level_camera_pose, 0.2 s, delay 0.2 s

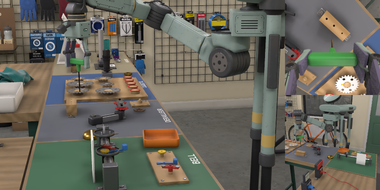R -232 278 1675, 0 100 -2, -76 1 65, 73. Base. Camera 452, 0 23 97, 100 1 0
R442569669500600498424501565073 B500500500

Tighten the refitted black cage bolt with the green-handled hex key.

R458569664500600499402500480064
